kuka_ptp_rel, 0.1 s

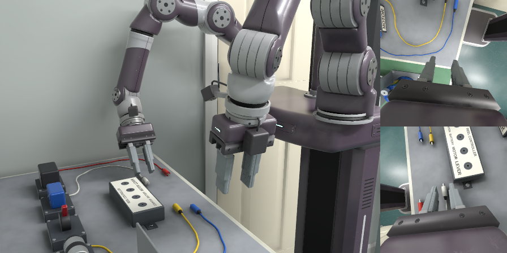R joints 9 43 22 98 65 45 25, 445 -104 40, 2 64 -77, 100 -3 0, 28. L joints 22 28 5 110 16 43 56, 414 285 151, 0 -21 -98, -100 0 0, 40. Torso joints 705. Base. Camera 750 791 418, -43 -86 -27, -89 45 -1

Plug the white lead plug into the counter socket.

R: PTP_REL {A1 -0.02, A2 0.65, A3 0.39, A4 -0.44, A5 0.60, A6 -0.25, A7 -0.80}
